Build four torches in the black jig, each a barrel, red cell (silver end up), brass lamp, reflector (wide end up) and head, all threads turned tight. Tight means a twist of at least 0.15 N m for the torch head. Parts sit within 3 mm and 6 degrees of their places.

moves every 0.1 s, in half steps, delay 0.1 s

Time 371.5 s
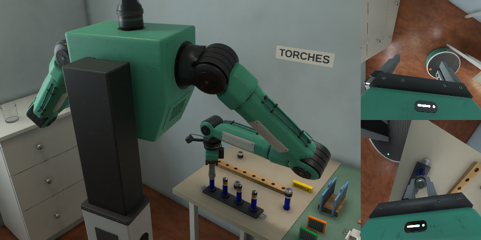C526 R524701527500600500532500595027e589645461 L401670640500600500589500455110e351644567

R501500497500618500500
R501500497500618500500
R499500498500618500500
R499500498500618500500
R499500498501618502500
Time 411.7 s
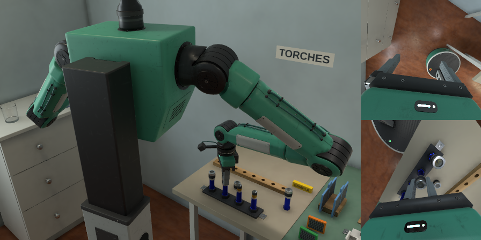C526 R536701517500600500504500600026e598632450 L401670640500600500589501455110e351644567

R499500498500624500500
R499500498500624500500
R499500498500624500500
R499500498500626500500
R499500498500624500500
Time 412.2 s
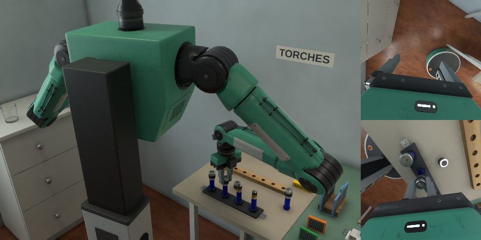C526 R536701517500600500595500530026e585642438 L401670640500600500589501455110e351644567

R499500498501624502500
R499500498501624502500
R499500498500624500500
R499500498500624500500
R499500498500624500500
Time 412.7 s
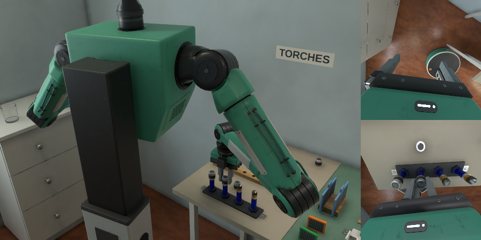C526 R536701517500600500568500427026e563652428 L401670640500600500589501455110e351644567

R499500498500624500500
R499500498500624500500
R499500498500624500500
R498500501500624500500
R498500501501624502500e348520525
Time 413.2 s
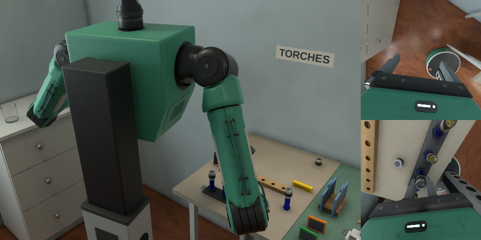C526 R536701517500600500463500407026e526661426 L401670640500600500589501455110e351644567

R500500500501622502500
R500500500500624500500e353502546
R498500501500616500500
R498500501500574500500
R500500500
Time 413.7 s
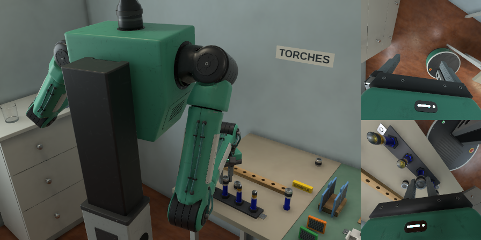C526 R536701517500600500402500480026e496662434 L401670640500600500589500455110e351644567

hold
hold
R501500497500500500500
hold
hold
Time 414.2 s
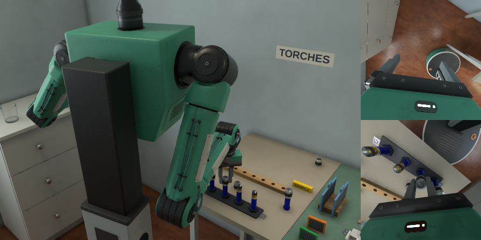C526 R536701517500600500400500493026e491661437 L401670640500600500589501455110e351644567

hold
R501500502500446500510
R499500503500396500508e621510454
R501500502500374500500
R501498502501374502500e659496460
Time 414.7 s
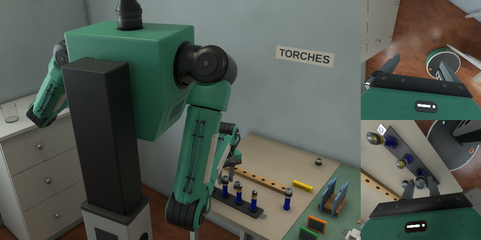C526 R535701517501600499413500450034e510662429 L401670640500600500589500455110e351644567

R499498503501374502500
R501498502503372501500
R500498500501374502500e652472495
R499498498501374502500
R500498500500374500500
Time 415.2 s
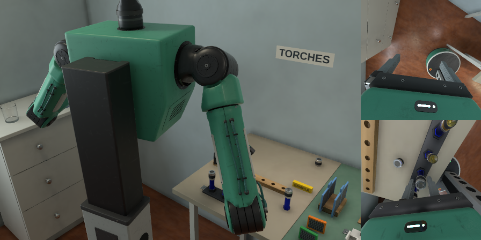C526 R536701517500600500508500400034e549656426 L401670640500600500589500455110e351644567

R500498500501374502500
R499498498501374502500
R499498498501376502500
R499498498500376500500
R501498497500376500500
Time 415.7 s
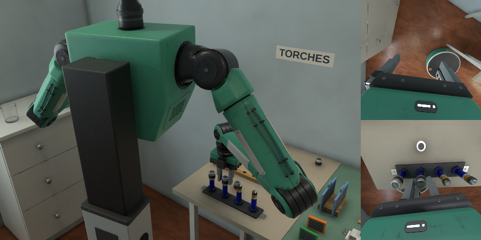C526 R536701517500600500594500465034e577646434 L401670640500600500589501455110e351644567

R501498497500376500500
R501498497501376502500
R500500500501376502500
R499500498500376500500
R499498498500376500500
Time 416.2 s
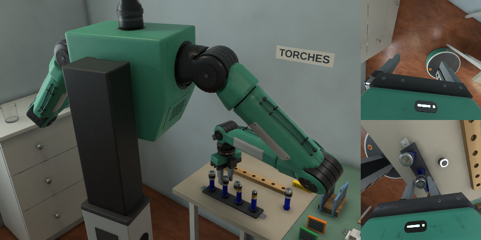C526 R536701517500600500572500569034e592636444 L401670640500600500589501455110e351644567

R499498498500376500500
R501498497500376500500
R499500498500376500500
R499500498500376500500
R499498498500392500486
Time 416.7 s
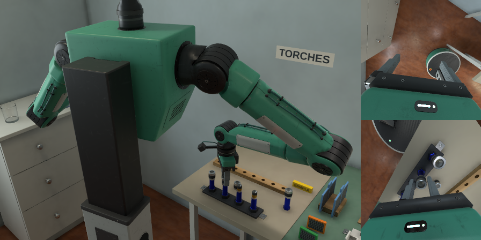C526 R536701517500600499480501598034e599630452 L401670640500600500589501455110e351644567

R501498497500476500500
R499498498501566502500
R499500498501614502500
R499500498500624500500
R499500498500626500500
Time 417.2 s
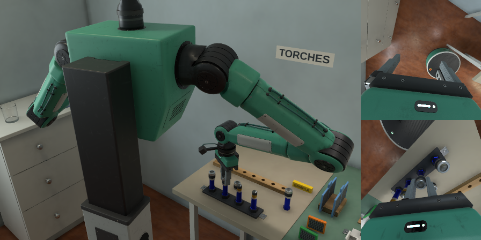C526 R536701517500600500480500598026e600630451 L401670640500600500589501455110e351644567

R499500498500624500500
R499500498500624500500
R499500498500624500500
R499500498500624500500
R499500498500624500500
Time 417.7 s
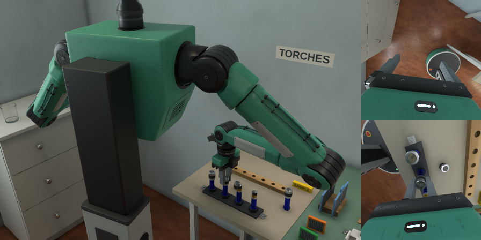C526 R536701517500600500580500560026e590637442 L401670640500600500589501455110e351644567

R499500498500624500500
R499500498500624500500
R499500498500624500500
R499500498500624500500
R499500498501624502500
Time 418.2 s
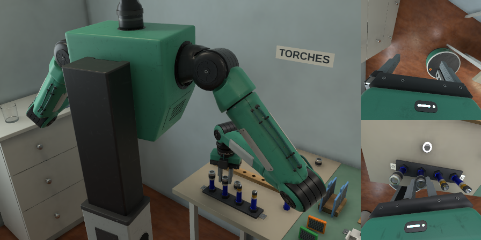C526 R536701517500600500589500454026e574647432 L401670640500600500589501455110e351644567

R499500498501624502500
R499500498500624500500
R499500498500624500500
R499500498500624500500
R497500499501624502500
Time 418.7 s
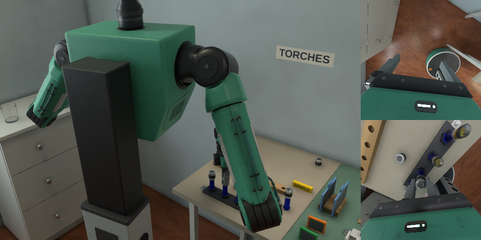C526 R536701517500600500485500401026e535659425 L401670640500600500589500455110e351644567

R498500501501622502500e350522524
R498500501500624500500
R500500500500624500500e353506548
R500500500501614502500
R500500500501572502500
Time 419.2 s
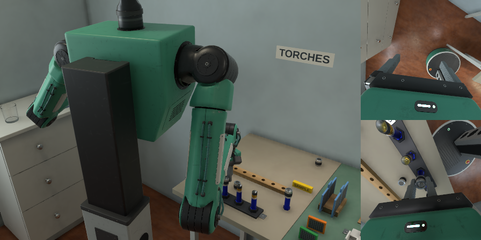C526 R536701517501600500405501470026e497662434 L401670640500600500589500455110e351644567

R500500500500528500500
hold
R500500500
R500500500500490500510e517504495
R498500501500448500508e566508472
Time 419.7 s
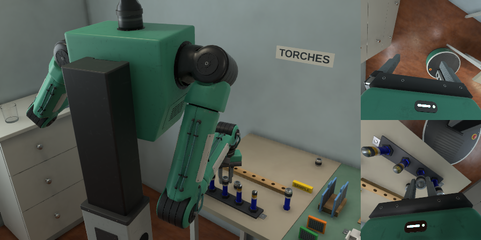C526 R536701517500600500400500493026e492661436 L401670640500600500589501455110e351644567

R501500502500402500500
R503498501500378500500e647502454
R503498501501374502500
R500498500501374502500e658484473
R498498501501374502500
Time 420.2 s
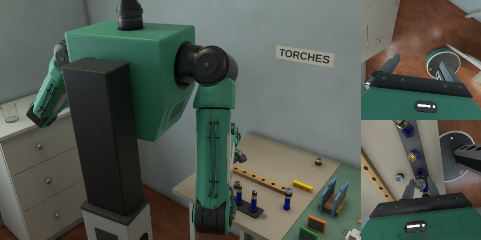C526 R536702517501600500444500417034e528661426 L401670640500600500589501455110e351644567

R500498500501374502500
R500498500501374502500e645466509
R499498498501374502500
R501498497503374501500
R499498498501376502500
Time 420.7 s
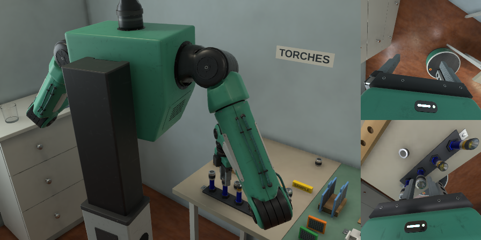C526 R536701517500600500551500414034e563652428 L401670640500600500589501455110e351644567

R499498498500376500500
R500500500500376500500
R500500500500376500500
R501498497500376500500
R501498497500376500500
